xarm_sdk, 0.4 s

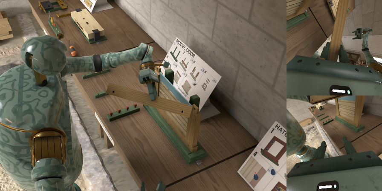R 387 -294 245, 15 93 -34, 99 -16 -1, 54. L 490 88 320, 3 -80 -60, -47 -54 69, 28. Base. Camera 187 -1024 1323, 17 74 -65, 98 -22 0
right.set_servo_cartesian([387.3, -294.0, 244.8, -179.1, -70.0, 79.8])
right.set_gripper_position(417)
left.set_servo_cartesian([489.8, 88.0, 320.4, 130.9, -23.3, -16.4])
left.set_gripper_position(216)
base.move(0.0, 0.0, 0.0)

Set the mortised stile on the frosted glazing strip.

right.set_servo_cartesian([387.5, -295.1, 244.3, -179.1, -70.0, 79.8])
left.set_servo_cartesian([513.8, 106.7, 331.0, 157.5, -34.4, -46.1])
left.set_gripper_position(0)
